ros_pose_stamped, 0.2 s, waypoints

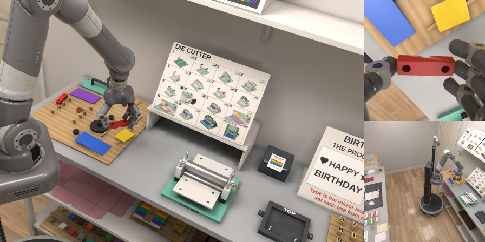R 431 157 150, 2 1 -100, 100 1 2, 72, tips 0 -46 176, 30 40 177, 0 48 178, -30 41 177. Camera 45 -854 1011, 45 66 -60, 88 -46 15
pose: {position: {x: 0.4314, y: 0.1567, z: 0.1498}, orientation: {x: 0.702, y: 0.712, z: 0.010, w: 0.005}}
gripper: {position: 0.0716}
thumb: {thumb_x: 0.0000, thumb_y: -0.0465, thumb_z: 0.1756}
index: {index_x: 0.0303, index_y: 0.0395, index_z: 0.1775}
middle: {middle_x: 0.0000, middle_y: 0.0484, middle_z: 0.1780}
ring: {ring_x: -0.0303, ring_y: 0.0406, ring_z: 0.1774}

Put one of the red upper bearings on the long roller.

pose: {position: {x: 0.4637, y: 0.1152, z: 0.1557}, orientation: {x: 0.664, y: 0.747, z: 0.008, w: 0.008}}
gripper: {position: 0.0567}
thumb: {thumb_x: 0.0000, thumb_y: -0.0384, thumb_z: 0.1746}
index: {index_x: 0.0303, index_y: 0.0393, index_z: 0.1775}
middle: {middle_x: 0.0000, middle_y: 0.0375, middle_z: 0.1770}
ring: {ring_x: -0.0303, ring_y: 0.0404, ring_z: 0.1773}
